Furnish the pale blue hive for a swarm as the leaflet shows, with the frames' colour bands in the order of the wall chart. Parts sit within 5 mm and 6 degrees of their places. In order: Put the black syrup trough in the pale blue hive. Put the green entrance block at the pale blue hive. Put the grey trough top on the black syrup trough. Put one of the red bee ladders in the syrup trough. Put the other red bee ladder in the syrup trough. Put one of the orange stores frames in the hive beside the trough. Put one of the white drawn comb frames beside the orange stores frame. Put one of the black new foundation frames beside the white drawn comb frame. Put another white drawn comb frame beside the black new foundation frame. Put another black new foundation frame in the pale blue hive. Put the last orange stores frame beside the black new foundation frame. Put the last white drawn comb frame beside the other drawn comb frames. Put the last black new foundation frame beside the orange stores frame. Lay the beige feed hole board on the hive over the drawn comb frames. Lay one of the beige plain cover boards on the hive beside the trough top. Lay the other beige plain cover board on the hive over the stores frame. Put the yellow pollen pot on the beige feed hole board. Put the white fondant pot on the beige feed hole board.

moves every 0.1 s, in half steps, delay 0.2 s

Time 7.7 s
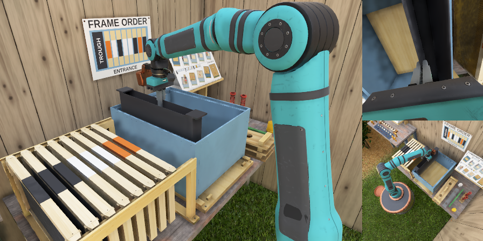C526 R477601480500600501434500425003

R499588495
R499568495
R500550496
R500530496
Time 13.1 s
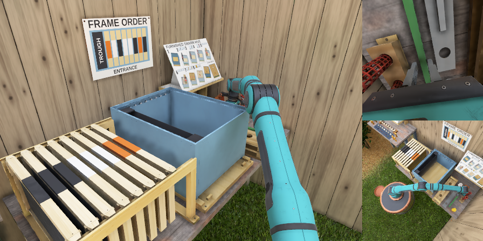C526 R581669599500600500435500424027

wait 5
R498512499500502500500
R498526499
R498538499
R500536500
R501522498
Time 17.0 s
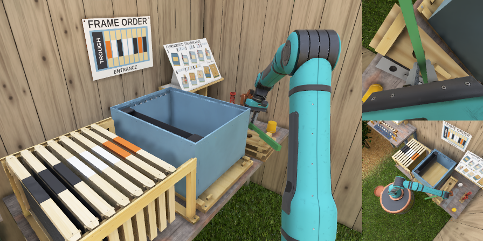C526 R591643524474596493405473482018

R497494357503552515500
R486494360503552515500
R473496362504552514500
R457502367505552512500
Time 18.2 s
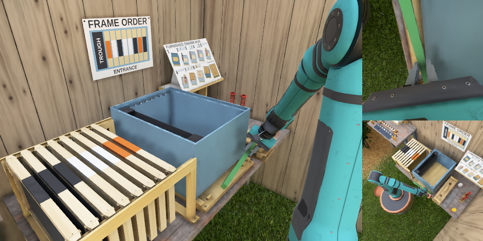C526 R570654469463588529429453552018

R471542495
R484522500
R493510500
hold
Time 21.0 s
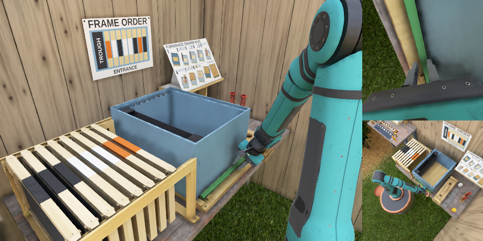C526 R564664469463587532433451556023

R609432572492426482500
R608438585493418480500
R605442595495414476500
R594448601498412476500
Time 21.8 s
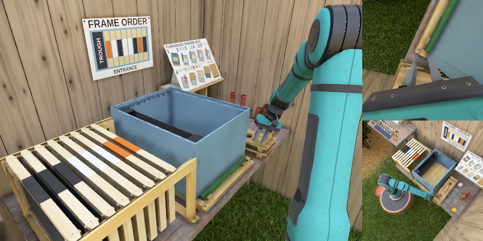C526 R593646494471596498405471486030

R465518628513414470500
R446530630517418471500
R437534630518426473500
R447530615516442479500
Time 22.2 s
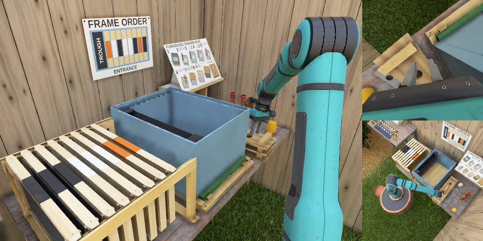C526 R590648514489599493419487443030

R466520598512460486500
R485510563
R494502534
R498498511503498499500
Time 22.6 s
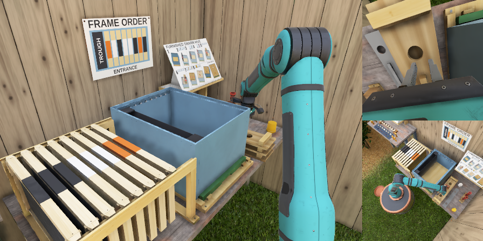C526 R583653530499600499436499423030

hold
hold
R501498498 B500499500
B501492500
B503480500
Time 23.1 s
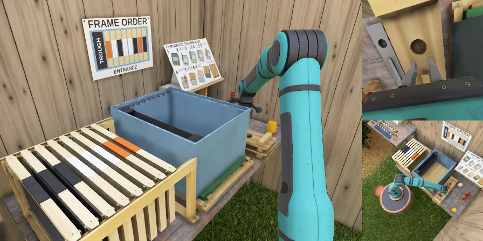C526 R583653532500600500437500422030

B506464500
B508451500
B509441500
B509436500
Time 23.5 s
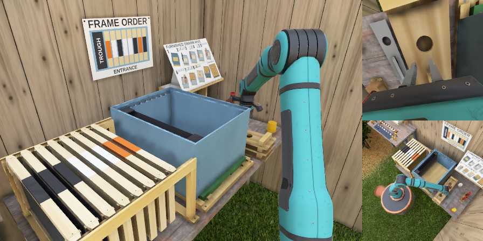C526 R587653540500600500437500423030

B509435500
B509439500
B508447500
B507458500
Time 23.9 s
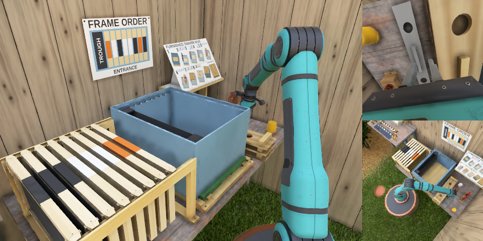C526 R597653564500600500437500423030

B504472500
B502487500
hold
hold
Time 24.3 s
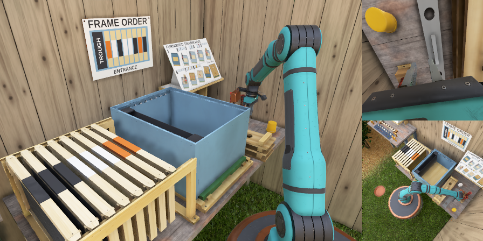C526 R604653578500600500437500423030

hold
hold
hold
hold
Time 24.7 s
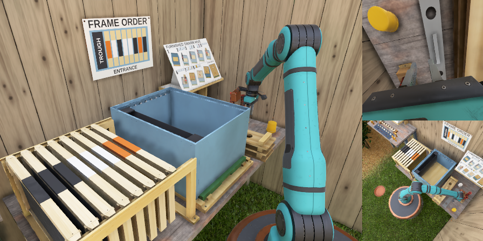C526 R604653577500600500437500423030

R490512485
R479528472
R464548454
R455558446
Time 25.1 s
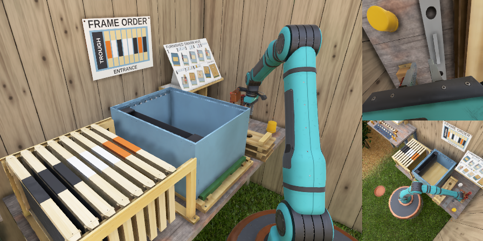C526 R603654576500600500437500423030

R457556447
R465548457
R478532471
R488522481
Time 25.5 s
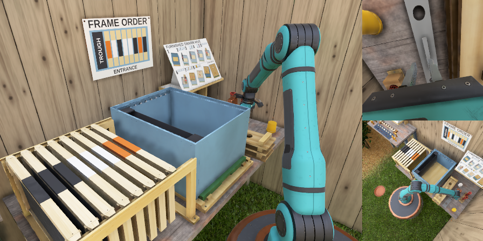C526 R596663569500600500437500422030

hold
R496506495
hold
hold
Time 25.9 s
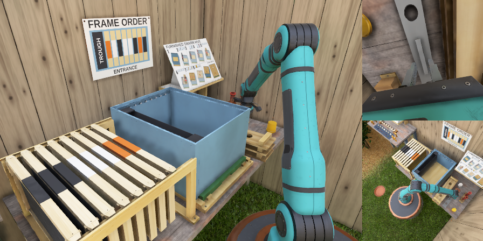C526 R595666567500600500437500423030

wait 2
R500514500
R499530502
R499544502
R499546502
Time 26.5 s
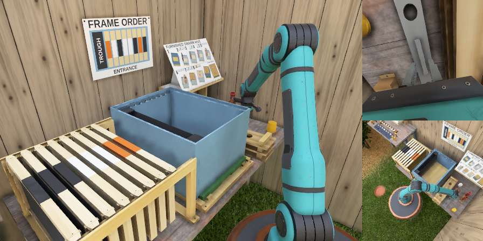C526 R594667567500600500437500423030

R498540499
R498532499
R498520499
R501508498
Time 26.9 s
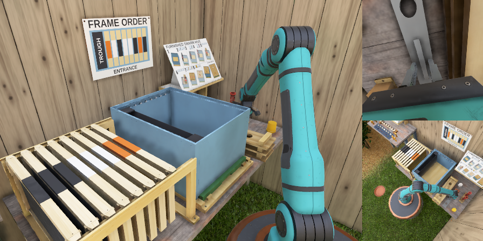C526 R594675567500600500437500423030

hold
R501498498501500498477
hold
hold
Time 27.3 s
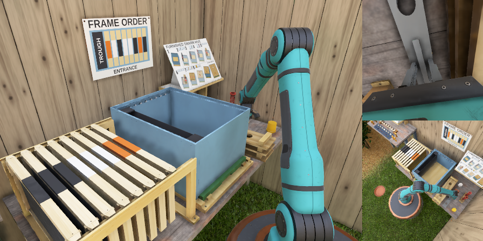C526 R594677567500600500437500423029

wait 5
R501498498
hold
hold
R499470497
R497438498
R484396495502498501500
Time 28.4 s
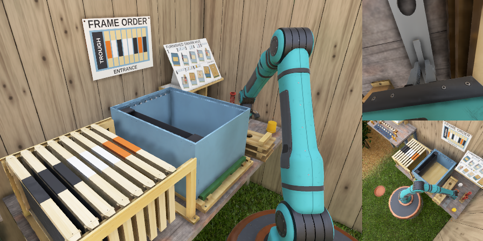C526 R594677567500600500437500423013

R470366492
R455354486
R445350480500498500500
R435354469
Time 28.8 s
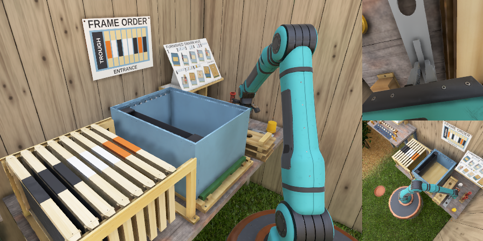C526 R591663567500600501437501422013

R428358461
R424362452
R421368445499502502500
R418370441
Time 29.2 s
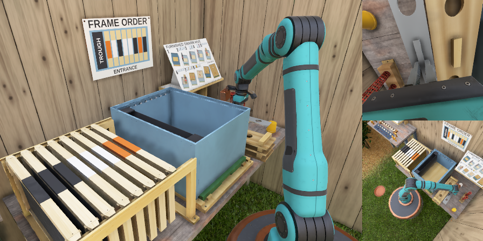C526 R582641562501600501438501422013

R417374440499504502500
R415376439500504500500
R412378436500504500500
R408384431500504500500
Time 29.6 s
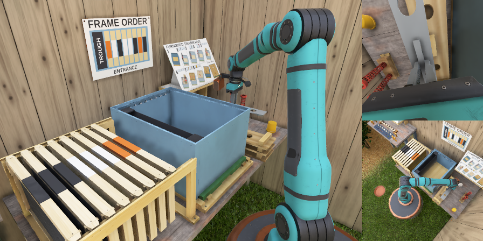C526 R569621554500600500437500422013

R404392426499504502500
R396404419
R391420412
R387440405
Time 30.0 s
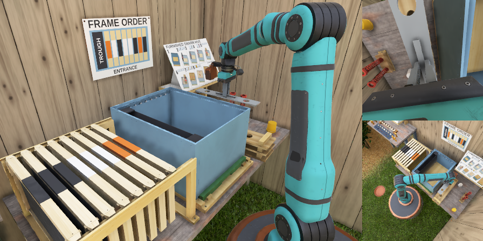C526 R555604544500600500435501424013

R383458398500502500500
R380472396
R378480395
R379486393
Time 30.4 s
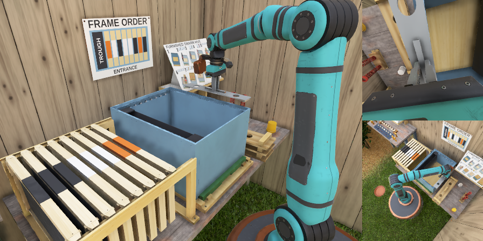C526 R537595530500600500435501424013

R379490393
R379494393
R379496393
R377498392
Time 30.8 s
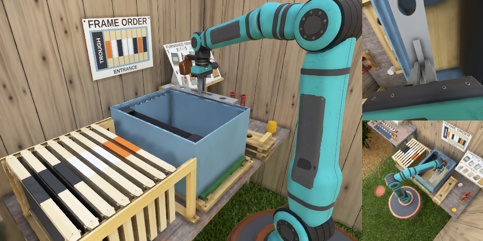C526 R519593514501600501434501425013

R378498391
R377500392
R377504392
R379510393
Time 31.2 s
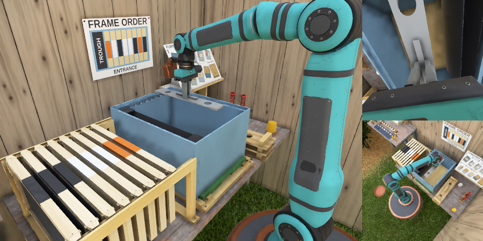C526 R500593497501600501434501425013

R382518397
R398528409
R416538426
R445538452
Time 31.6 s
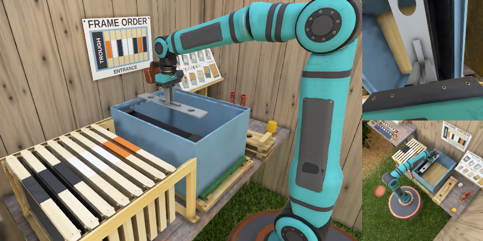C526 R482595481501600501434501425013

R469532473
R488522489
R496512495
hold
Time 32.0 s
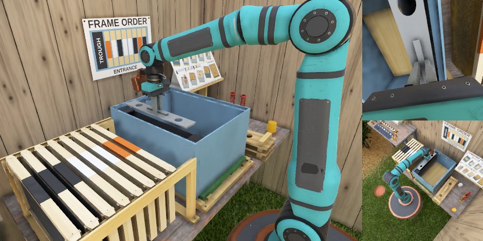C526 R473600474501600500434501425013

hold
hold
hold
R501514498
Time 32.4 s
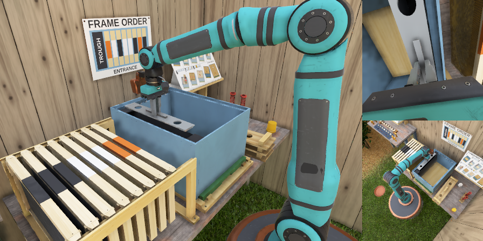C526 R472602473500600500434500425013

R501530498
R500544500
R500546500
R500540500
R501532498
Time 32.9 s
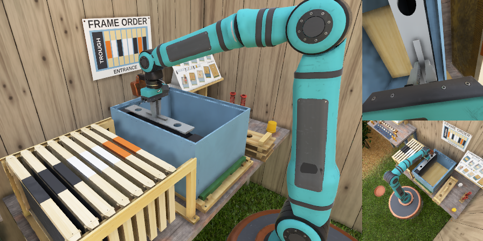C526 R472606473500600500434500425013

R501520498
R501512498499500502511
hold
hold
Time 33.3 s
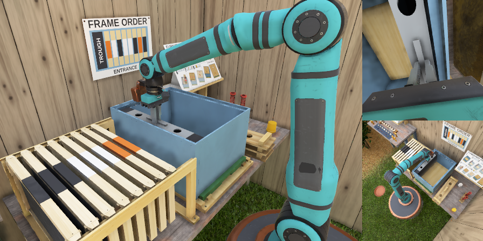C526 R472612473500600500434500425016

hold
hold
hold
R502470501
R506444506500498500500
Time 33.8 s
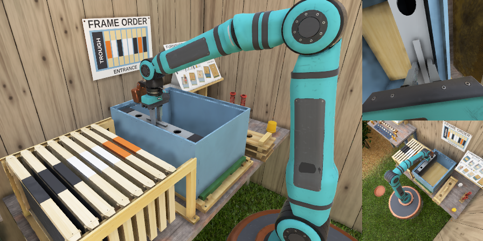C526 R472612473500600500434500425024

R524428530500494500500
R548430557500488500538
R571448589500482500500
R587462610500478500500
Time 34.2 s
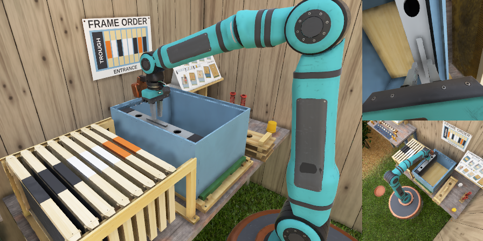C526 R475604477500600500436499423029

R595478619500476500500
R599486624500474500500
R600492627502474501500
R600496627503474499500
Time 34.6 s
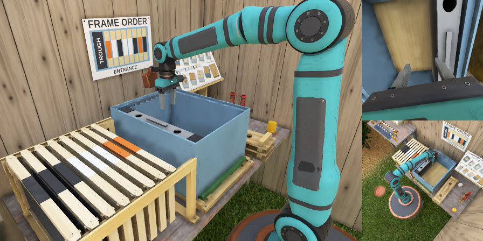C526 R488599494499600499446499416062

R601500625501474498500
R601500625501474498500
R601500625500474500500
R599500624500474500500
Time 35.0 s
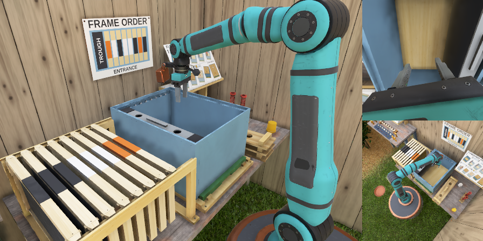C526 R503599514499600499458499409062

R598502626500474500500
R599502624501476498500
R598504626501476498500
R599504624503476499500
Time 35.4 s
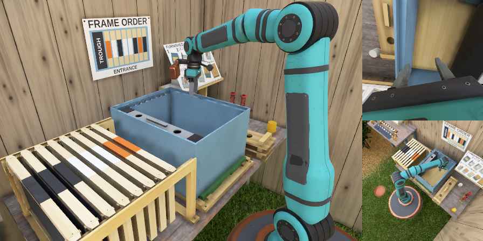C526 R518600533499600498471498404062

R599508624503474499500
R599512624503474499500
R597514623501474498500
R597518623501474498500
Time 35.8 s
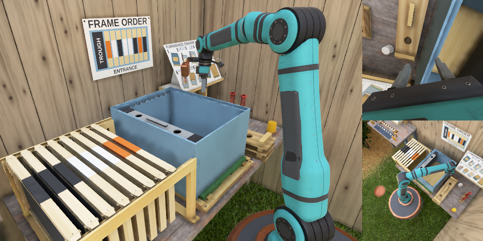C526 R533601553499600499484499401062

R597520623501474498500
R597520623503474499500
R597522623503476499500
R597522623503476499500
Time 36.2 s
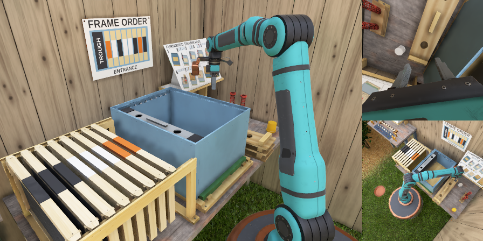C526 R548604572500600499498499400062

R597524623500476500500
R597524623500474500500
R597526623501474498500
R596530622503474499500
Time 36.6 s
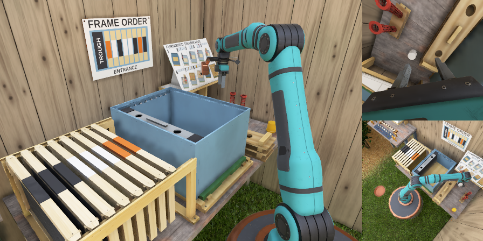C526 R563608592499600499511499401062

R595534619503476499500
R594540617503476499500
R581548600501480498500
R565552579501484498500
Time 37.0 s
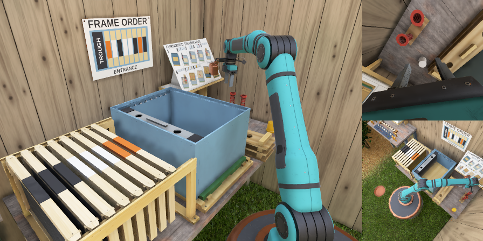C526 R577614611499600499525500403062

R541546549500490500500
R523534527
R510520510
hold
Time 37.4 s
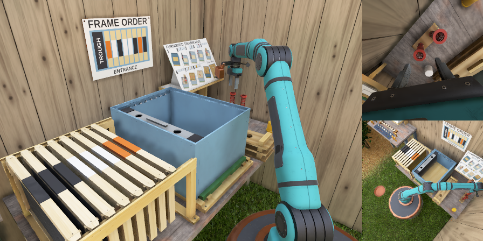C526 R585621621500600499531499405062

hold
R501498498
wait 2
R499514502503498499500
R498532503
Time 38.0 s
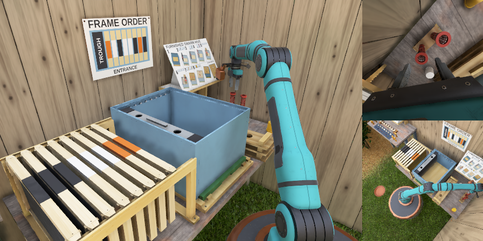C526 R586623622500600499532500405062

R498544503
R499544502
R500536500
R499530497
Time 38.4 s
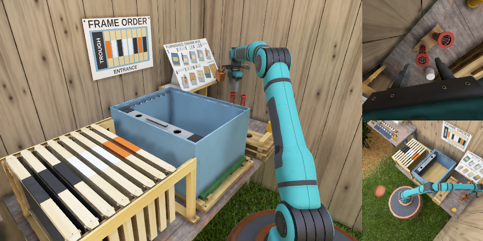C526 R586628623500600500532500405062

R499520497
hold
hold
R501498498500500500472
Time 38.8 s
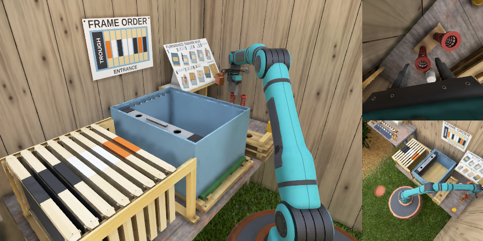C526 R585633623500600500533500405062

hold
hold
hold
hold
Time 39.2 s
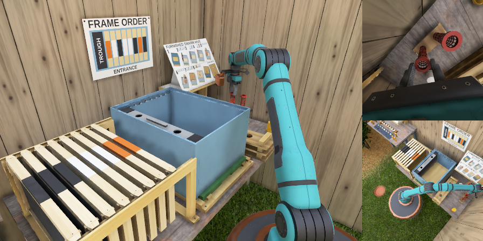C526 R586633623500600500533500405038

hold
R499468497
R499438497
R499398497
R497370494
R482362478
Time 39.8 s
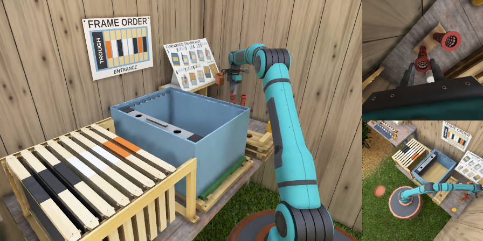C526 R585629623500600500533500405038

R462362462
R440376440
R425388427
R416400417
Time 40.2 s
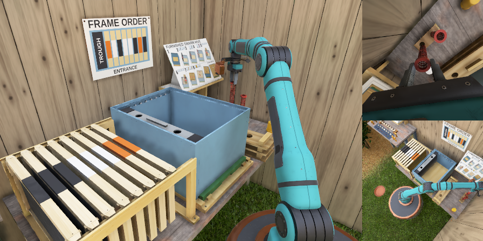C526 R582609620500600500533500405038

R409406413
R407412409
R405414408
R404418406
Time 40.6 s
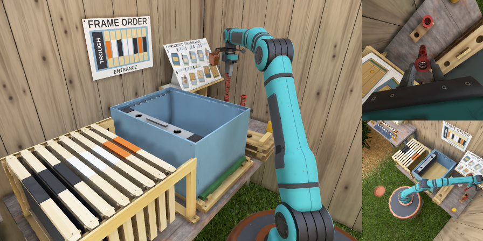C526 R570594608500600501532500405038

R404418406
R404420406
R402420406
R402422406
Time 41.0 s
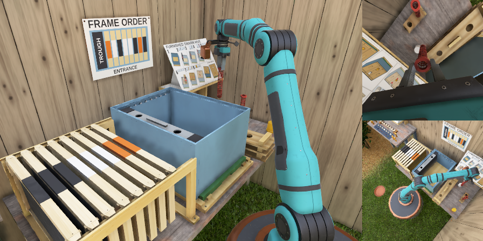C526 R555581594500600501533500405038

R403422405
R401422404500500500500
R401424404
R399428403
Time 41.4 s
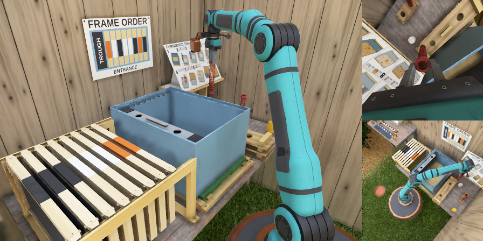C526 R540570580500600501532500405038

R397434402
R397442399
R394452395
R393460394
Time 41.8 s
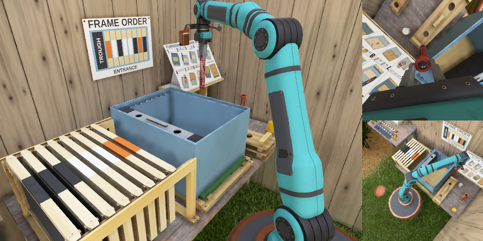C526 R524559565501600501532500405038

R392470391
R392478391
R390486390
R390490390
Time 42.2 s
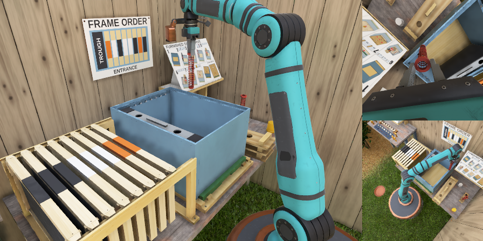C526 R507554549501600501532500405038

R388494389
R390496390
R390498390
R390498390
